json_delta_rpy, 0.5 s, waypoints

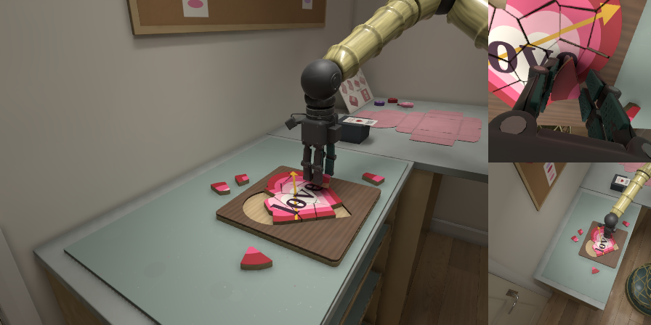R 603 -138 83, -1 -8 -100, -24 -97 8, 41. Camera 409 546 417, 47 -78 -40, -86 -50 -4

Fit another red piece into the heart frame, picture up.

{"arm": {"position": {"x": 60.9, "y": 134.7, "z": 0.5}, "rotation": {"roll": -1.6, "pitch": 1.5, "yaw": 11.4}, "grip": 0.28}}
